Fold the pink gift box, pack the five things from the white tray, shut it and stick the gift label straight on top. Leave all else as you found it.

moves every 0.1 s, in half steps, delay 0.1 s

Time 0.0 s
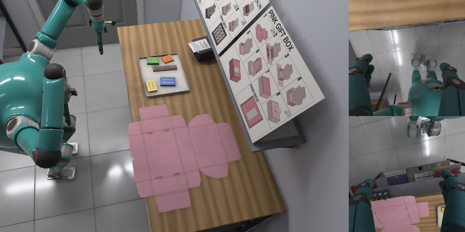C559 R406769417500600501492499600126t500425646i512574647m488574647e402748351 L425771520500600501507501400126t500575645i512426647m488426647e384749570

hold
R500496500 L500496500
R498488500e500490500 L498488500e494486499
R498478500e496478499 L498476500e492474499
R498468500e492466499 L498466500e492464499
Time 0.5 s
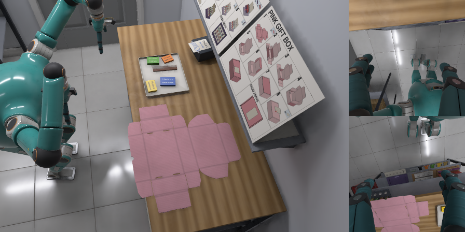C559 R406767417500600501492499600126t500425646i512574647m488574647e402747352 L425769520500600500507500400126t500575645i512426647m488426647e383748570

R498460500e492460501 L500460500e494460497
R500450500500500498500e491456503 L500452500500500498500e495456495
R500450500e491456505 L500450500e497458493
R500456500e491458503 L498454500e497460495
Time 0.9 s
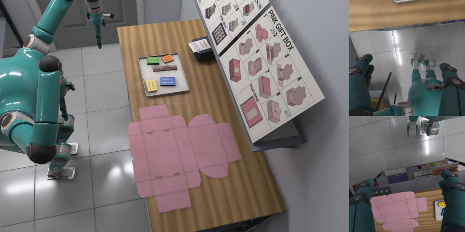C559 R405757417501600501492499600126t500425646i512574647m488574647e401738352 L425759520501600501507501400126t500575645i512426647m488426647e382739569

R500460500e494460501 L500460500e496460497
R500456500e492456501 L500456500e495456495
R500458500e492456501 L500458500e494456497
R498456500e492456501 L500456500e495456495
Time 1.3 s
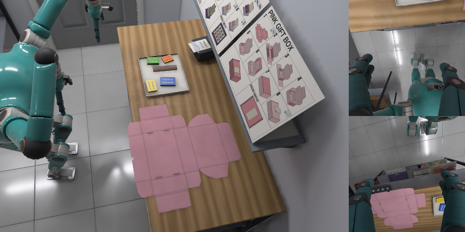C559 R405747417501600501493499600126t500425646i512574647m488574647e399729352 L425749520501600501507501400126t500575645i512426647m488426647e381729568

R500454500e490454500 L500454500e497456495
R500454500e490454500 L498454500e494458497
R498460500e494460501 L500460500e494460497
R498460500e494460501 L500460500e494460497
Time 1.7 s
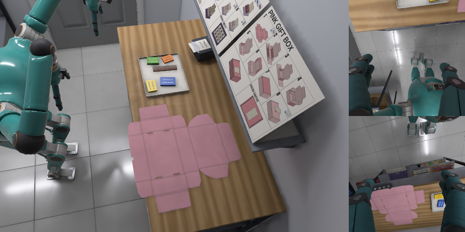C559 R405737417501600501493499600126t500425646i512574647m488574647e397718352 L424739520501600501507500400126t500575645i512426647m488426647e380719567

R500460500e492458501 L500460500500500498500e494458497
R500460500500500498500e494458501 L498460500e494460497
R498458500e492458501 L498458500e496460497
R498458500e492458501 L500458500e495458495
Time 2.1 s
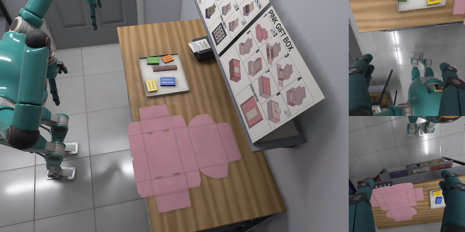C559 R405728417502600501492499600126t500425646i512574647m488574647e395709353 L424730520502600501507501400126t500575645i512426647m488426647e379710567

R500460500e491458503 L500460500e495458495
R500462500e491460503 L500462500e495460495
R502466500e492462501 L502466500e495462495
R504474501500500502500e490464498 L504476501500500502500e490462496
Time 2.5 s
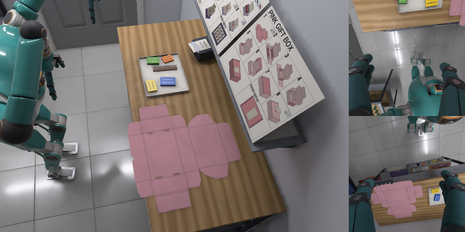C559 R405719417502600501492499600126t500425646i512574647m488574647e393700353 L424721520502600501507501400126t500575645i512426647m488426647e378701565

R504486501e490474498 L504488501e492472497
R506498501500500502500 L506500501500500502500
R504504501 L504506501
hold
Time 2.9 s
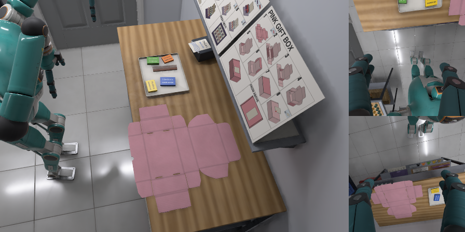C559 R406717417500600501493499600126t500425646i512574647m488574647e392695353 L425720520500600501507501400126t500575645i512426647m488426647e377696565

R498494500
hold
hold
hold
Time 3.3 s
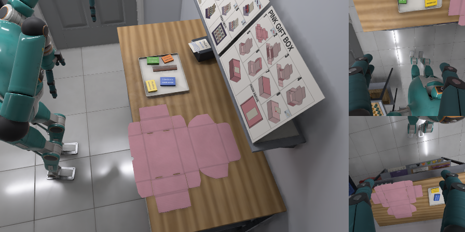C559 R406717417500600501492499600126t500425646i512574647m488574647e392695353 L425720520500600500507500400126t500575645i512426647m488426647e377696565

hold
L500498500
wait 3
Rt500512505i500494503m500494503
Rt500539510i500482507m500482507
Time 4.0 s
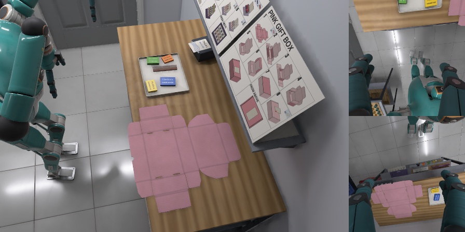C559 R406717417500600501492499600126t500425646i512574647m488574647e392695353 L425720520500600500507500400126t500575645i512426647m488426647e377696565

Rt500571506i500459510m500459510
Rt500592488i500447507m500447507
Rt500581475i500451502m500451502
hold
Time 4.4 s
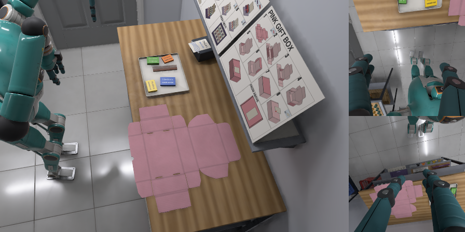C559 R406717417500600501492499600011t500504651i512532657m488532657e392695353 L425719520500600500507500400126t500575645i512426647m488426647e377696565

Ri500483498m500483498
Rt500518488i500486498m500486498
Rt500517489
Rt500515490 B501499500
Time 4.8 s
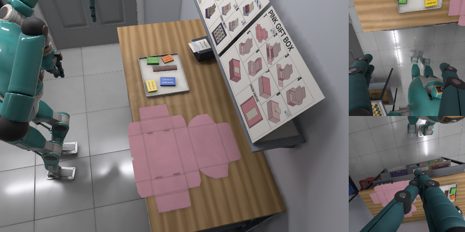C559 R406717417500600501492499600000t500522643i512523657m488523657e392695353 L425719520501600500507500400126t500575645i512426647m488426647e377696565

Ri500486498m500486498 B502496501
B504493502
Rt500515490 B506489502
Rt500516489 B508486503
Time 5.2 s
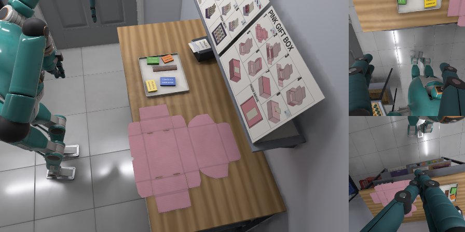C559 R407717416500600501492499600000t500522643i512524657m488524657e393695351 L426719519501600500507500400126t500575645i512426647m488426647e378696563

Rt500514490 B509483504
Rt500515490 B511481504
B512478504
Rt500517488 B514475505
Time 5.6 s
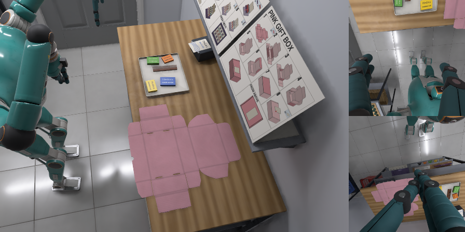C559 R413717409500600501491499600000t500522643i512523657m488523657e399695345 L430719513501600500508500400126t500575645i512426647m488426647e381696557

Rt500516489 B515473506
Rt500517488 B517470506
Rt500515490 B518468507
Rt500516489 B519467507
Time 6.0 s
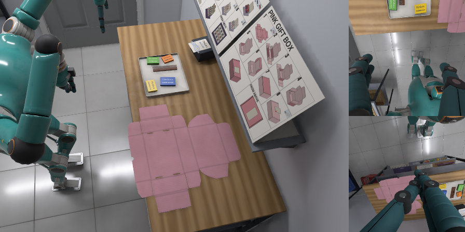C559 R421717399500600501489499599000t500522643i512523657m488523657e408695335 L437719503501600500510500401126t500575645i512426647m488426647e387696547

Rt500514490 B519465507
Rt500515490 B520464508
Rt500516489 B521463508
Rt500517488 B521462508
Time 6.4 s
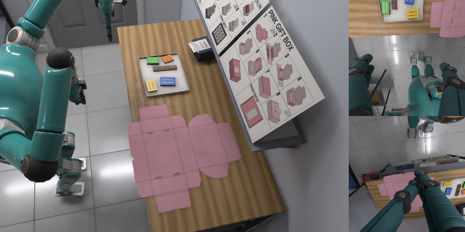C559 R432717386500600501487499599000t500522643i512523657m488523657e421695323 L446719490501600500513500401126t500575645i512426647m488426647e394696534

Rt500515490 B522462508
B522462508
Rt500514490 B521462508
Rt500515490 B521462508
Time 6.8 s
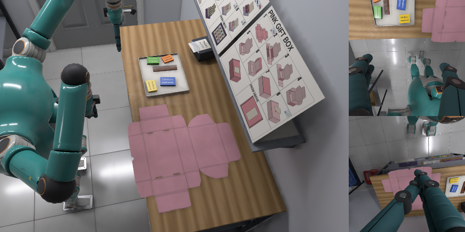C559 R445717373500600501484499599000t500522643i512523657m488523657e435695309 L456719477501600500515500401126t500575645i512426647m488426647e403696519

B521463508
B521463508
Rt500516489 B520464508
Rt500515490 B519466507
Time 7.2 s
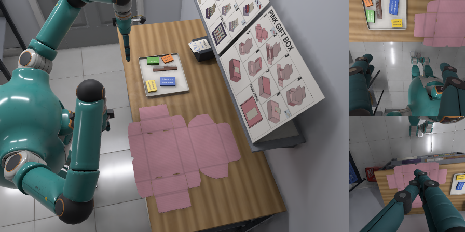C559 R458717360500600501482499598000t500522643i512523657m488523657e449695296 L466719465501600500517500402126t500575645i512426647m488426647e412696505

B518468507
Rt500516489 B517470507
Rt500515490 B516472506
Rt500514490 B515474505
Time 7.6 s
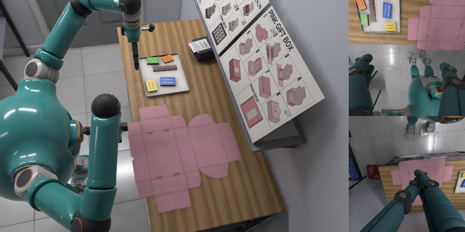C559 R468717349500600501480499598000t500523643i512523657m488523657e461695285 L474719454500600501520500402126t500575645i512426647m488426647e420696493

B513476505
Rt500515490 B511479505
Rt500517488 B510482504
B509486503
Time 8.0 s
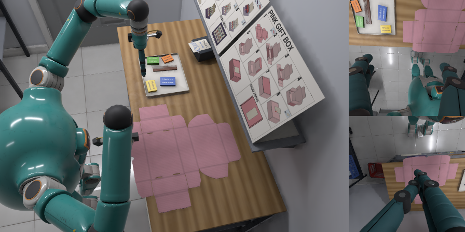C559 R476717342500600501478499598000t500522643i512523657m488523657e471695277 L481719447500600501521501402126t500575645i512426647m488426647e426696485

Rt500516489 B507489502
Rt500514490 B505491502
B503494501
hold
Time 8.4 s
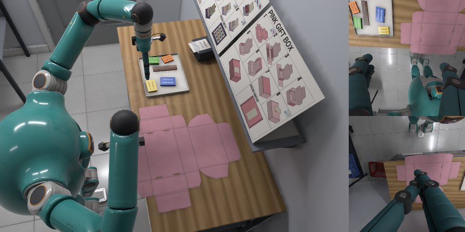C559 R480717339500600501478499597000t500522643i512523657m488523657e476695273 L484719444500600501522500402126t500575645i512426647m488426647e429696481

Rt500515489
Rt500517488
Rt500516489
Rt500517488
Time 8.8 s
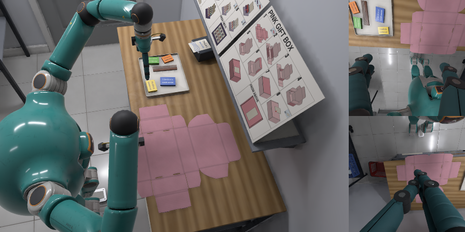C559 R480717339500600501478499597000t500522643i512523657m488523657e476695273 L484719444501600501522500402126t500575645i512426647m488426647e430696480

Rt500515490
Rt500514490
hold
Rt500516489
